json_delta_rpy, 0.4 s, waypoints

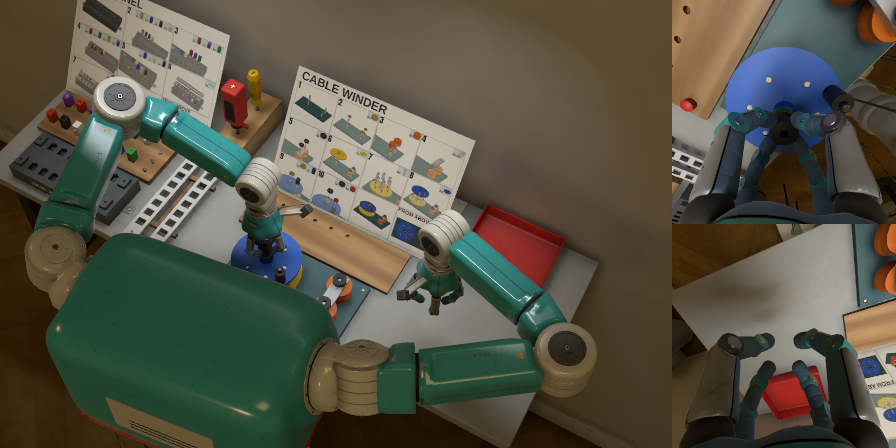R 332 -320 185, 0 -1 -100, 95 30 -1, 30, tips 0 -22 123, 22 0 123, 0 22 123, -22 0 123. L 359 47 122, -1 0 -100, -27 -96 1, 24, tips 0 18 123, 18 0 122, 0 -19 123, -19 0 122. Base. Camera -544 -460 1675, 53 21 -82, 37 -93 1

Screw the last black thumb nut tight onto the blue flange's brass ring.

{"right": {"position": {"x": -0.2, "y": 0.4, "z": 0.1}, "rotation": {"roll": 0.1, "pitch": 0.3, "yaw": -0.1}, "index": {"index_x": -0.3, "index_y": 0.0, "index_z": -0.3}, "middle": {"middle_x": 0.0, "middle_y": 0.2, "middle_z": 0.1}, "ring": {"ring_x": 0.0, "ring_y": 0.0, "ring_z": -0.2}}, "left": {"position": {"x": -0.8, "y": 2.0, "z": -0.8}, "rotation": {"roll": -0.2, "pitch": -0.1, "yaw": -51.8}, "grip": 0.07, "thumb": {"thumb_x": 0.0, "thumb_y": -10.2, "thumb_z": -5.2}, "index": {"index_x": -13.3, "index_y": -1.0, "index_z": -6.2}, "middle": {"middle_x": 0.0, "middle_y": 13.7, "middle_z": -5.7}, "ring": {"ring_x": 13.0, "ring_y": 0.0, "ring_z": -6.1}}}
